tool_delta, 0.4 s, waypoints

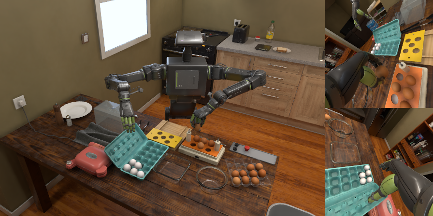R -178 854 1224, 1 100 0, 29 0 -96, 96, tips 15 -12 123, 21 106 124, 4 106 125, -13 107 122, -28 104 102. L 222 913 1308, -10 99 -9, 96 12 25, 34, tips 14 -23 124, 24 -72 125, 6 -72 125, -10 -43 56, -22 -42 51. Base. Camera 1910, 0 52 86, 100 -1 0

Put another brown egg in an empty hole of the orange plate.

R500500500 L517498578500501508485t502486497i499508499m500507498r500500500l500500500 B500500500
